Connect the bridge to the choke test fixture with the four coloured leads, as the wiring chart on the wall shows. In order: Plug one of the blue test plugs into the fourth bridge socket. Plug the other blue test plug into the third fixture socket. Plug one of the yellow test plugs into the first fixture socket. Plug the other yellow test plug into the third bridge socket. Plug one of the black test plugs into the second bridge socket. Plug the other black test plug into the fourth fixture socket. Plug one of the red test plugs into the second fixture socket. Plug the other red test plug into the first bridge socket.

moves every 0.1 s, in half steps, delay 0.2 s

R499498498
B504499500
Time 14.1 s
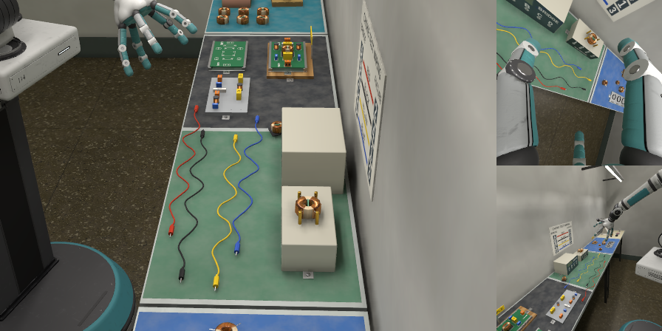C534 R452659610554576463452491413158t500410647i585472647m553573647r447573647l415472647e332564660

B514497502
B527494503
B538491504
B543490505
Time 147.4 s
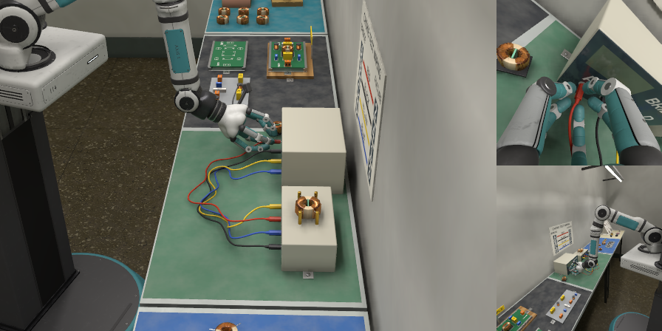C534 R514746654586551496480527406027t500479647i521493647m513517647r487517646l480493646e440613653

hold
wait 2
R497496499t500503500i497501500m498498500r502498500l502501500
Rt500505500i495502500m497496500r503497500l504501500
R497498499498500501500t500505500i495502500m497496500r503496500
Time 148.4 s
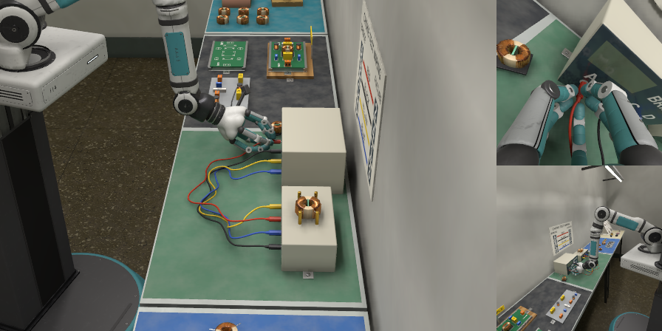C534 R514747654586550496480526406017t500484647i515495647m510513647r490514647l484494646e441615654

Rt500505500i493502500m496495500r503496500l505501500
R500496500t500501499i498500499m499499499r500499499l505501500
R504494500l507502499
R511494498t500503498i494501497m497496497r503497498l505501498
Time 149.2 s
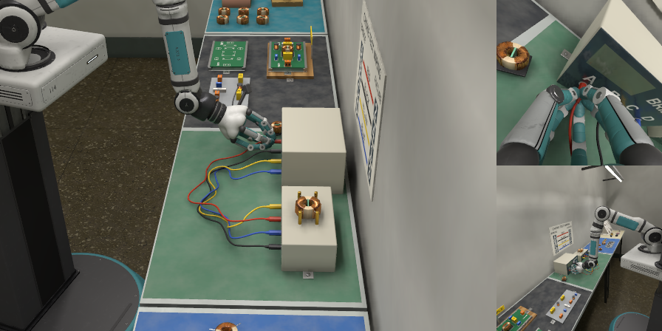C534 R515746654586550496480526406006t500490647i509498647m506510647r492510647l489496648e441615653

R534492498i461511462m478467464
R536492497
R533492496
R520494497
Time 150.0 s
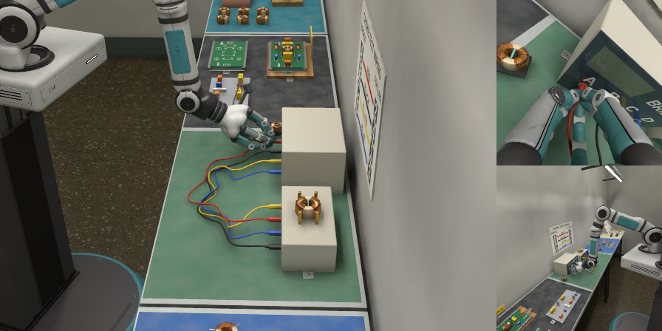C534 R515746654586551496480526405003t500493646i507500646m503508646r493510647l489496647e440614653

hold
R505498497t500523482i466509468m482470470r522471469l534512469
R502498499t500504493i488502487m494488488r509488487l513505487
R499498498t500482501i517492499m511512499r492511498l487497498
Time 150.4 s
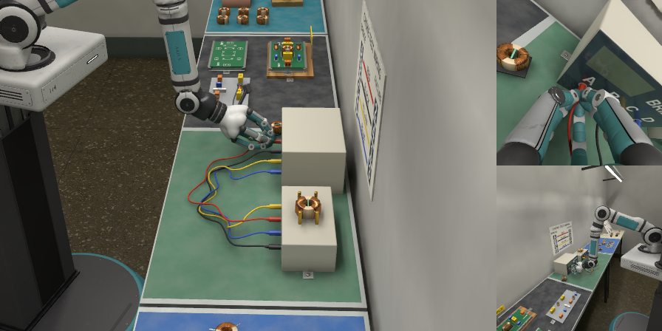C534 R515746654586550497481527406003t500493646i507500646m503508646r493510647l490496647e441614653

R497498499t500471502i525490500m517521501r486520500l476494500
Rt500472503i529490503m519523503r485522502l474493502
R493496500t500487500i517494502m511514502r490513502l484495502
R490488499i507498501m504505501r497504501l495498501
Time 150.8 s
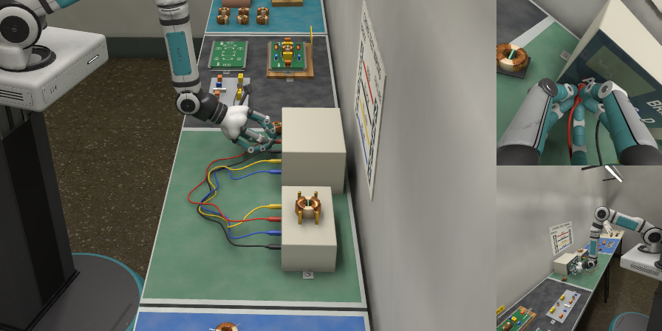C534 R516746654587550496481527406027t500476646i518494644m511516644r487517644l480493645e441615653

R483480499t500501500i501500500
R474470500499500503500m500499500
R467462500500500504500
R456452501501500509500
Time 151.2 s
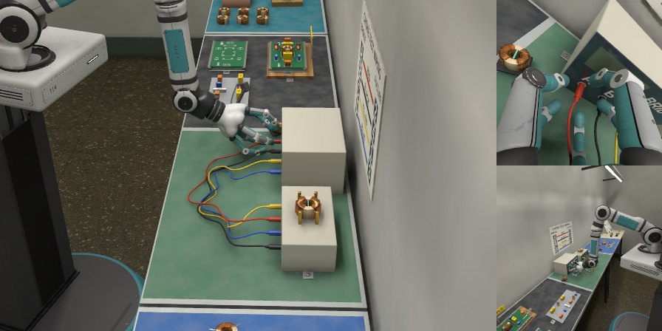C534 R513744654587550496481527406058t500463646i535489646m522530647r479529647l465489647e440612653

R446446501501500516500
R442444501501500521500m499500500
R444444502501500521500
R453454501501500516500
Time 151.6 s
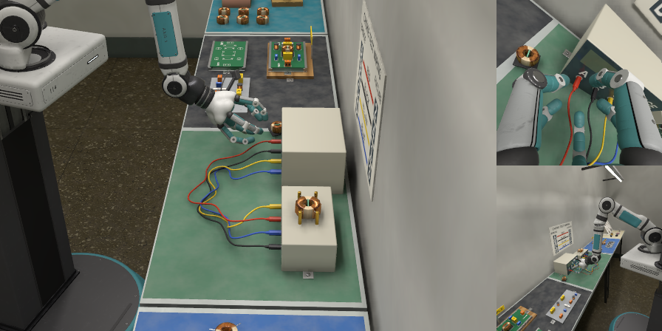C534 R504735654583556497479526406057t500464647i535489646m522529647r479529647l465489647e431599653

R465466501500500512500
R481482500
hold
hold
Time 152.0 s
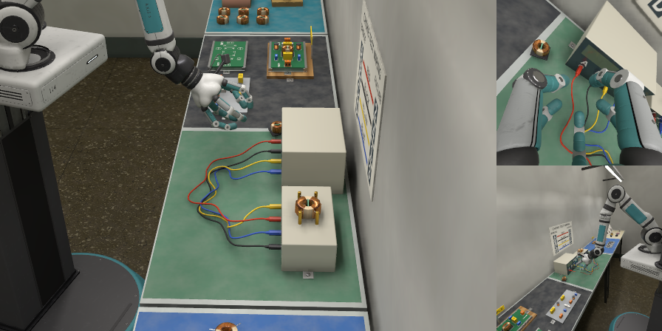C534 R494725655575566497476523406056t500464647i535489646m521529647r479529647l465489647e419586652

hold
hold
hold
hold
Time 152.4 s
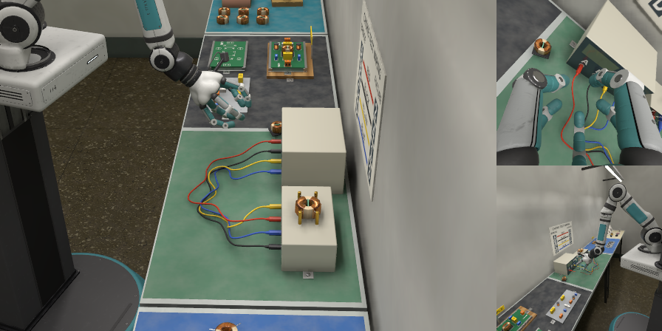C534 R494725655575567497476523406056t500464647i535489646m521529647r479529647l465489647e418585652

hold
hold
hold
hold
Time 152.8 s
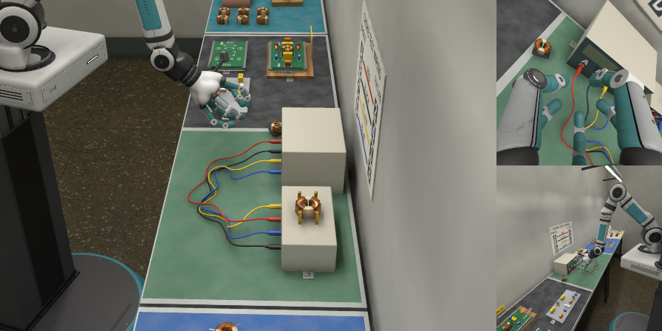C534 R494725655575567497476523406056t500464647i535489646m521529647r479529647l465489647e418585652

hold
hold
hold
hold
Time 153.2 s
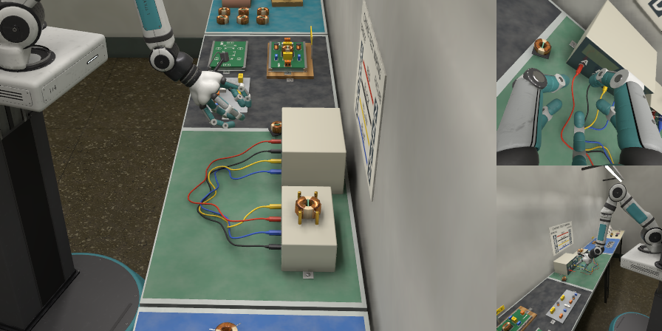C534 R494725655575567497476523406056t500464647i535489646m521529647r479529647l465489647e418585652

done
